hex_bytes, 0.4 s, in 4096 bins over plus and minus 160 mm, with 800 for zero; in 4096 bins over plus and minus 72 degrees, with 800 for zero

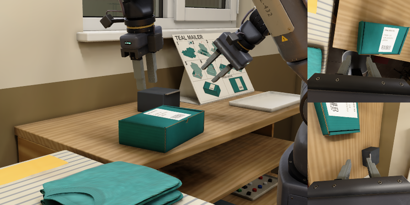R 174 158 1221, -60 71 37, -60 -71 38, 40. L -15 144 948, 11 98 18, 51 -21 83, 40. Base. Camera 326, 0 20 98, 100 -1 0

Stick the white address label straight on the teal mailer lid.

800800800800800800A2E80E7FE808800800800A2E800800800
